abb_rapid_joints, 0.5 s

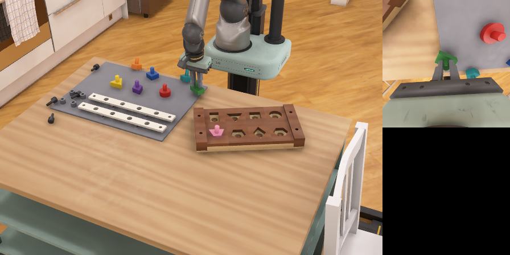R joints 2 18 0 134 0 35 -1, 371 -12 59, -12 1 -99, -2 -100 0, 14. Torso joints 480. Camera 1871 694 1098, -72 -35 -60, -43 90 -1
MoveAbsJ [2.0,18.1,-0.1,133.6,0.3,35.4,-1.2], vmax, fine, tool0;
g_MoveTo 14.4;
Set_torso [479.8];

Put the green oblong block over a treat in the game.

MoveAbsJ [-4.9,18.4,0.0,121.5,3.2,46.6,16.1], vmax, fine, tool0;
g_MoveTo 0.4;
